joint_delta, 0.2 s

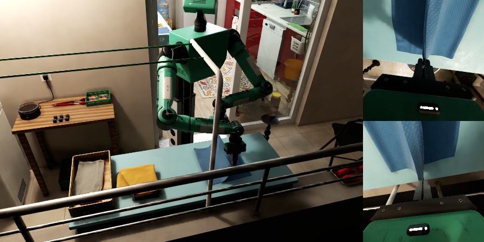R joints 54 35 -77 92 49 -80 -99, 612 -194 942, 18 -9 -98, 41 91 -1, 2. L joints 50 9 -92 106 49 -93 72, 353 -77 942, 0 1 -100, -41 -91 -1, 8. Torso joints 842. Base. Camera 1315 -1111 2013, -65 50 -58, 61 79 1

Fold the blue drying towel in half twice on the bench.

R503501502503503496500501 L503500502503503496501499 T487 B500500500
